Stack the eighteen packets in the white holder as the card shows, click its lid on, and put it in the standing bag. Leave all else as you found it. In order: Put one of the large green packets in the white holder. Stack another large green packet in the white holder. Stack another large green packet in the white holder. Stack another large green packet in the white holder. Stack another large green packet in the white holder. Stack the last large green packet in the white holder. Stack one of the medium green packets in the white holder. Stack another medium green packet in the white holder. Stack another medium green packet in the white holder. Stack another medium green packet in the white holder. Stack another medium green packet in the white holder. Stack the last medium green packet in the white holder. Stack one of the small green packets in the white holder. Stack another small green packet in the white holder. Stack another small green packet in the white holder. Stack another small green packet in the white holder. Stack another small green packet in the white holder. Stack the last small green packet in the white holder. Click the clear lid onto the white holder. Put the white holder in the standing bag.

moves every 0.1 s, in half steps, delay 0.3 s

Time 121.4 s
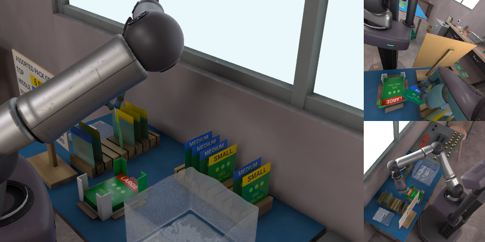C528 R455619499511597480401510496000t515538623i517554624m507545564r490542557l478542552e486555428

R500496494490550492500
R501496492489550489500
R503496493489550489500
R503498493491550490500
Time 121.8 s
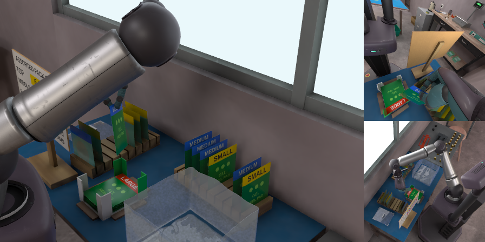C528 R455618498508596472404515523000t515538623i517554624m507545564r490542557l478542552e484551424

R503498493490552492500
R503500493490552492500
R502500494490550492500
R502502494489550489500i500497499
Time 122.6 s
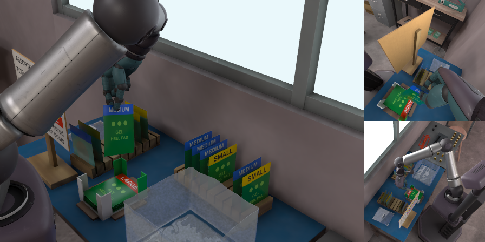C528 R456618496498591458432529567000t515538623i516554624m507545564r490542557l478542552e476539417

R504506491490552492500
R503506493489550489500
R503506493489550489500
R503506493489550489500
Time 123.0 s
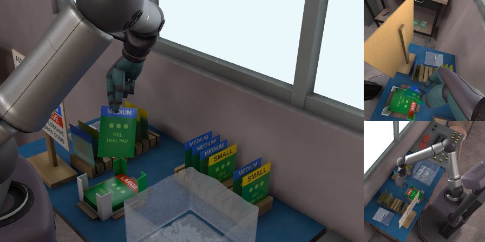C528 R456619495490589455455536581000t515538623i516554624m507545564r490542557l478542552e471534415

R504506491491550490500
R504506491491550490500
R504506491491550490500
R504508491488550491500
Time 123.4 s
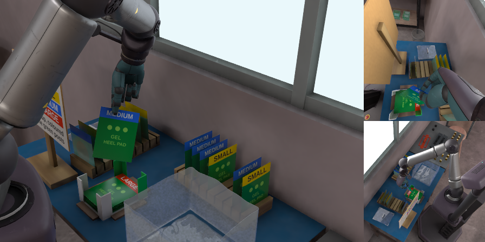C528 R457620495482586453481543588000t515538623i516554624m507545564r490542557l478542552e464529415

R504508491488550491500
R503508493488552491500
R504506491489552489500
R504506491491550490500
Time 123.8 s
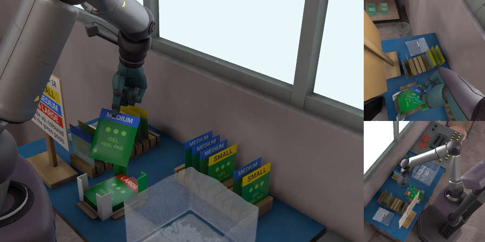C528 R457621493473585455507549587000t515538623i516554624m507545564r490542557l478542552e457524415

R502508490491550490500
R502522490490546492500
R501536492492540493500
R500544494494528493500
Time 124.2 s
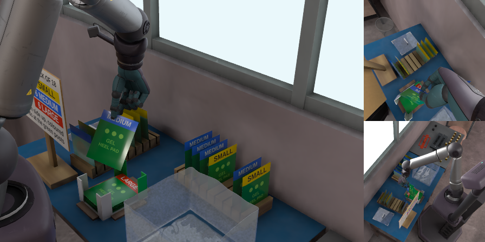C528 R457623493465584458533553578000t515538623i516554624m507545564r490542557l478542552e450520417

R500542494497516497500
R500530496e517508511
hold
hold
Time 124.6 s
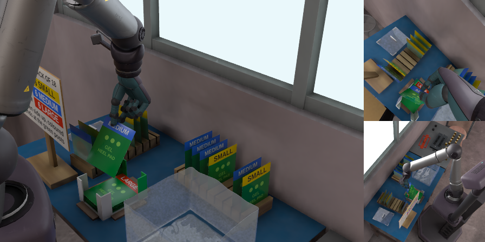C528 R457628492460583462550555567000t515538623i516554624m507545564r490542557l478542552e447519420

hold
hold
hold
R504504489
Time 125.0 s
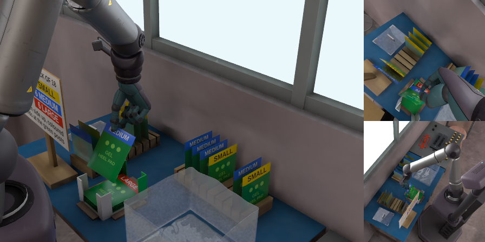C528 R457631492459583463552555566000t515538623i516554624m507545564r490542557l478542552e449520421

R512512481502500501500
R520526465
R524536455
R516538457
R505532465
R493520474
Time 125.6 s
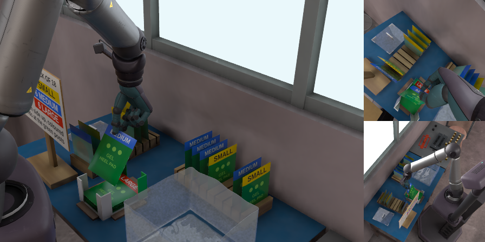C528 R459633490459584463552554566000t515538623i516554624m507545564r490542557l478542552e450521421

R487512478
R479504483
R473502486
R475500488499502497500
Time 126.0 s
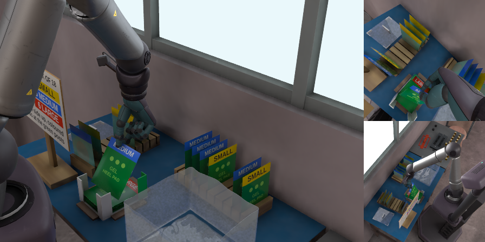C528 R461639484459583463551554566000t515538623i516554624m507545564r490542557l478542552e451521419

R477502487497506497500
R484504485492514493500
R487506484489522489500
R489508485487524489500
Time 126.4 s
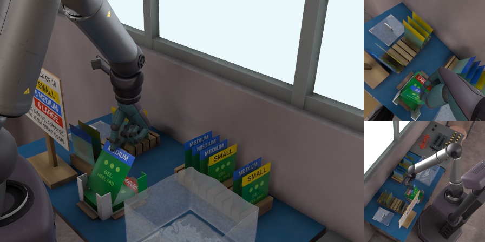C528 R457639482459584463552554566000t515538623i516554624m507545564r490542557l478542552e449520419

R492508488488522487500
R495504492493516491500
R498502495
hold
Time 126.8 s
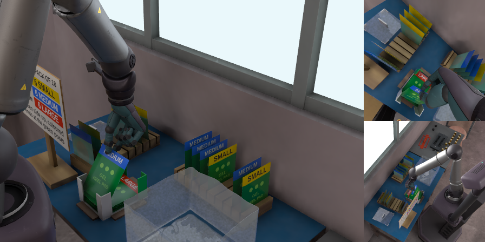C528 R455640480459584463560555558000t515538623i516554624m507545564r490542557l478542552e445518421

hold
hold
R499506497501498498500i500498499
R498514499501496496500t500501500i500499500
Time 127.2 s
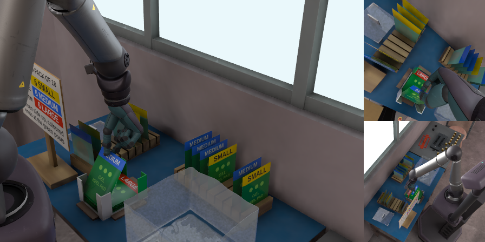C528 R455641479460584463566554552000t515538623i516554624m507545564r490542557l478542552e443518423

R505524504505496493500t500499500i500501500
R513532511508494490500t500497500i500503500
R518538515509494488500t500494500i499505500
R521544519509492486500t500489501i499512501m500501503r500498503l500499502
R521548519509492486500t500491501m500501504r501498504l501497503
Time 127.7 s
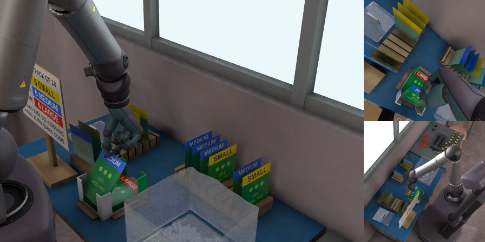C528 R455643479462585463566553553000t515538623i516555625m507545564r490542557l478542552e443518424

R518552515510494485500m499500505r501497504l500499503
R515554512509494486500m499498506r500498503l500500502e506520552
R510554508509496486500r500500502l500500502e497518557
R507548505509496488500t500499500m500499504r500500502
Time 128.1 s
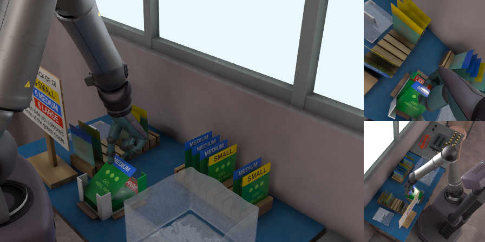C528 R458650483469589466567546558011t515529624i516565625m507545567r490541560l478540554e446521429

R504540501509498488500r500500502l500500502
R505528504r500500502
R506518507l500500502
R512510509503500497500r500501502l501499502
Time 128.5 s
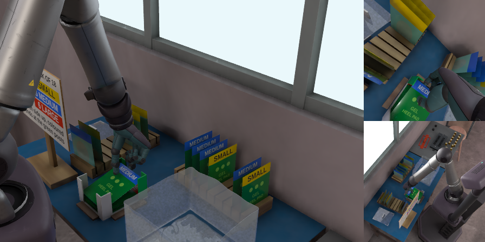C528 R461659485476592469569538562014t515527624i516567625m506543573r490539563l478540557e446524438

R514502509503500497500
R510488508i499500500
R506470502
R502438501501496498500
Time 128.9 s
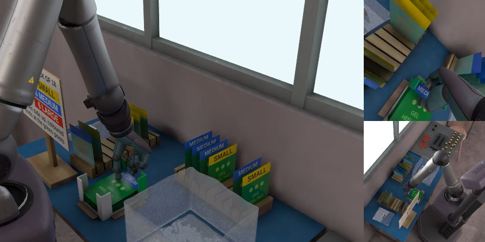C528 R462663486480594472570534563014t515526624i516567625m506543574r490539565l478539559e444525444

R498414499502492501500
R494414500503478503500
R491432501502466505500
R489456502504456506500
